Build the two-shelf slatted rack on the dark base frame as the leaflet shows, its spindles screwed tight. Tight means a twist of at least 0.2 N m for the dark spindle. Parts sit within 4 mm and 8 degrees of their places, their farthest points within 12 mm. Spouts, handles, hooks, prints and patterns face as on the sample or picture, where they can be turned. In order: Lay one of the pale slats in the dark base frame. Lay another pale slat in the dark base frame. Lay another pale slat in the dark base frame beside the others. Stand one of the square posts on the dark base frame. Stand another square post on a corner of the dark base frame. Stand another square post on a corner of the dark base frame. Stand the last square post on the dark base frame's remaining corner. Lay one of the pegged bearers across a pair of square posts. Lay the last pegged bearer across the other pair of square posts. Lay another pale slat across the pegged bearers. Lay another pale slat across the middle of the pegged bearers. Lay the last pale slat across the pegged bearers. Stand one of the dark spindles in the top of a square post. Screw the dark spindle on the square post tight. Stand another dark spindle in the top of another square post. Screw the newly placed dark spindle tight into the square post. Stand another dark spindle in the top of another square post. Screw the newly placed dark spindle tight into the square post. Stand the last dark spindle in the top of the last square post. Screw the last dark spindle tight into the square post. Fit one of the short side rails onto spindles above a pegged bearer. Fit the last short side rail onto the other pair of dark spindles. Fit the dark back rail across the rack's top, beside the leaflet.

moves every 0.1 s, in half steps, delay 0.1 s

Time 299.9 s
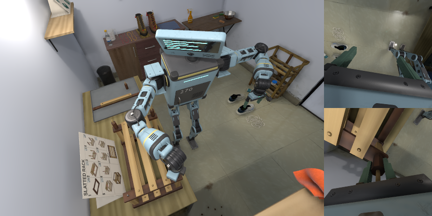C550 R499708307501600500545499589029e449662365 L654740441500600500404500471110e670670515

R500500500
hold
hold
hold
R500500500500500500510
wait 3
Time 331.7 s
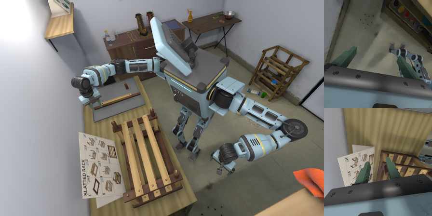C550 R377681407501600499576500565042e410649471 L563740324500600500433500575110e639670342

B502502482
B501501490
hold
hold
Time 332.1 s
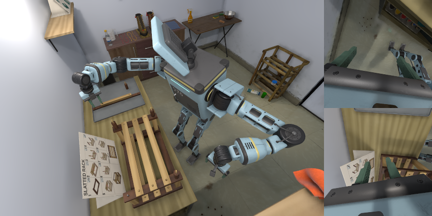C550 R375681414501600499579500561042e412649478 L557740322500600500437500578110e632670335

hold
hold
R502512527500488500500
R501526557500476500500
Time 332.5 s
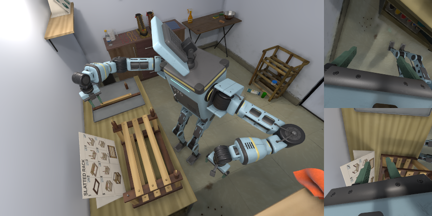C550 R375682416501600499577500564042e411650480 L558740322500600500437500578110e632670335

R500540589500464500500
R503546608500456500504
R504550616500452498500
R504552614502450498500
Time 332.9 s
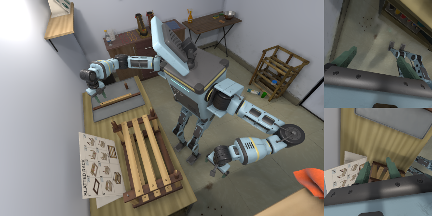C550 R376690434500600499558501582046e410656497 L557740322500600500437500578110e632670335

R504554614502448500500
R506554616500448500500e533518611
R506552614500446498500
R504552614500446498500
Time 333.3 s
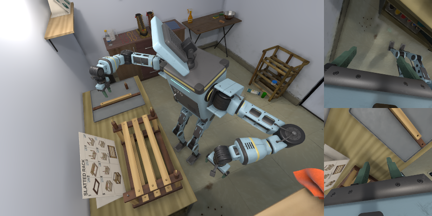C550 R377701459500600499523501597046e415662521 L557740322500600500437500578110e632670335

R504556612502446500500
R504556614502444500500
R506554612500444498500
R506554614500444498500
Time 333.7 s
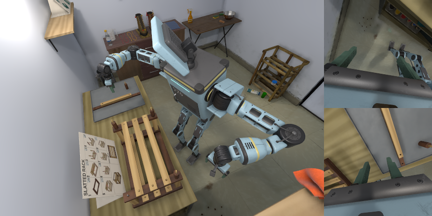C550 R378715487500600500476500597046e429665545 L558740322500600500437500578110e632670335

R504554612500444500500
R504554612500446500500
R506554612500446500500
R506556614500444500500
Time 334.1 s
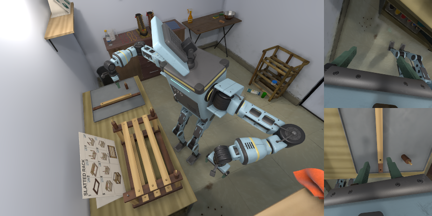C550 R379725509500600499444501583046e439664555 L558740322500600500437500578110e632670335

R504556614502444500500e547498534
R504554612502446500500
R504548600500450500500
R503544592500456500500
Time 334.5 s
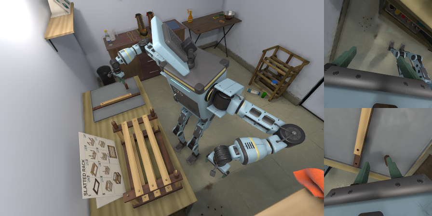C550 R381737534500600500416500554046e449663562 L558740322500600500437500578110e632670335

R503534569500466500500
R503522547500476500500
R500510524
R501504508502496500500
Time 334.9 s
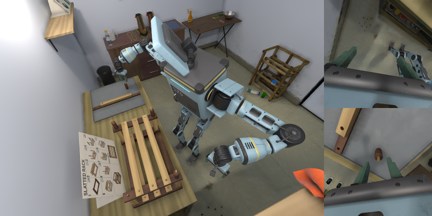C550 R381743547500600500406500534046e452662564 L558740322500600500437500578110e632670335

hold
hold
hold
hold
R498518500
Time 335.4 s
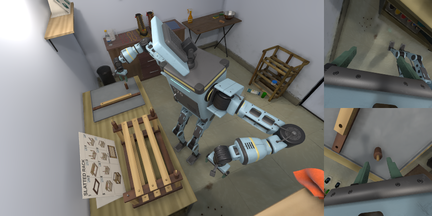C550 R381743548500600501406500533046e452662564 L558740322500600500437500578110e632670335

R498536498
R498548498
R500552500
R500554500
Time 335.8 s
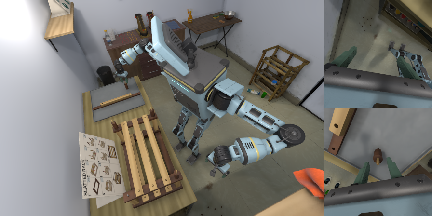C550 R381750547500600501406500533046e449663562 L558740322500600500437500578110e632670335

R500552500500500500490
R500542500
R500528500
R500514500
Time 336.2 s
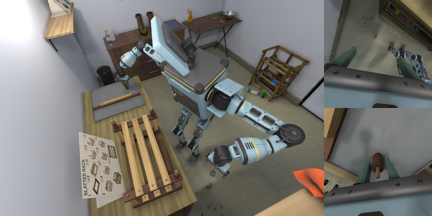C550 R381761548500600501406500533036e444665559 L557740322500600500437500578110e632670335

hold
R500500500
R500500500500500500464
hold
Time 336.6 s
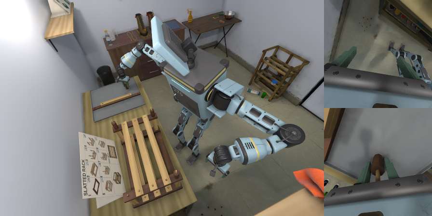C550 R381763547500600501406500533036e444665559 L558740322500600500437500578110e632670335

hold
hold
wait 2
R500470498
R499442492500496500500
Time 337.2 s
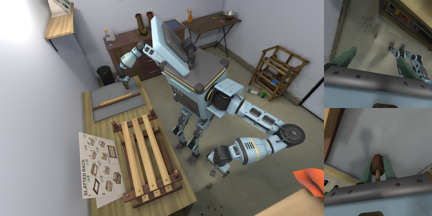C550 R381762547501600501406500533029e444665559 L558740322500600500437500578110e632670335

R496432463500480500500e520498513
R489436429500464500500
R483440402500450500500
R482444388500442500500
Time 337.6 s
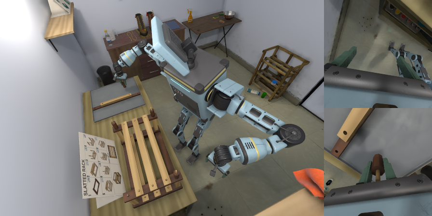C550 R379748537500600500401500515029e447664561 L558740322500600500437500578110e632670335

R483446382500440500500
R483446382500440500500
R483446382500440500500
R483446382500440500500
